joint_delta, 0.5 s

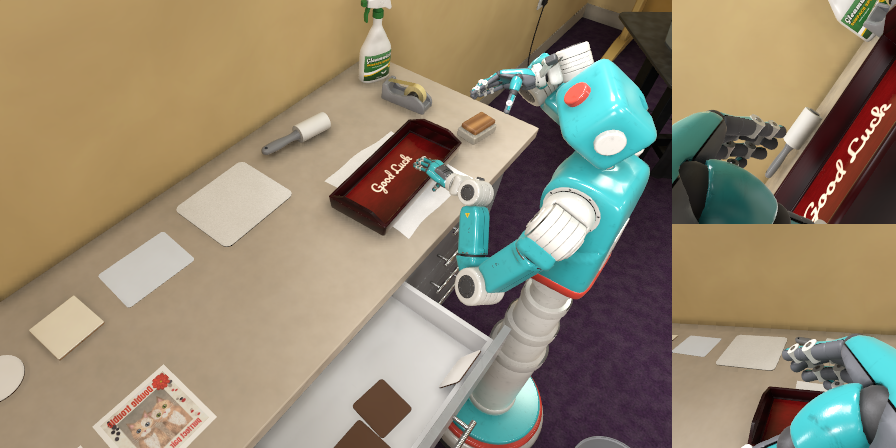R joints 106 11 -35 119 66 -104 124, 260 61 368, 10 85 -51, 99 -12 0, 63, tips 10 -8 81, 14 69 82, 3 70 83, -8 70 80, -19 69 68. L joints 20 16 -35 131 -11 -68 30, 372 32 79, 58 -12 -80, -78 20 -60, 63, tips 10 6 82, 14 -68 82, 2 -69 83, -8 -69 81, -18 -67 69. Torso joints 384. Camera -31 864 947, 42 -50 -76, -76 -65 0

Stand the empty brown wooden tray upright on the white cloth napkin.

R500500500500500500500500 L594469525545562366462500t500501500i500499500m500499500r500499500l500498499
